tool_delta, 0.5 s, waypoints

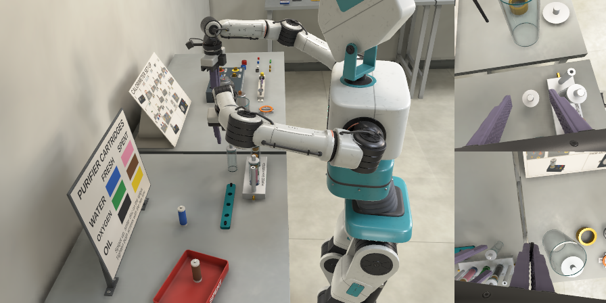R -87 741 1525, 0 100 0, 35 0 94, 4. L -40 855 1374, 4 91 42, 100 0 -10, 72. Base. Camera 995, -3 55 83, 100 6 0

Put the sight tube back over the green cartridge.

R500500500500500500496 L466500576500500500472 B500500500
